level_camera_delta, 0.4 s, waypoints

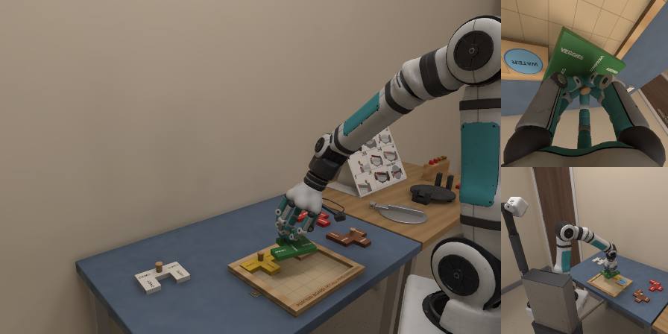R 111 450 884, -40 92 -1, -91 -40 -8, 13, tips 0 -14 146, 13 -5 146, 9 12 146, -8 12 146, -12 -4 146. Base. Camera 561, 1 29 96, 100 -3 0

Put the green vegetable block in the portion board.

R589513500500472499487t500515491i477510483m485482486r513482486l521507484 B500500500
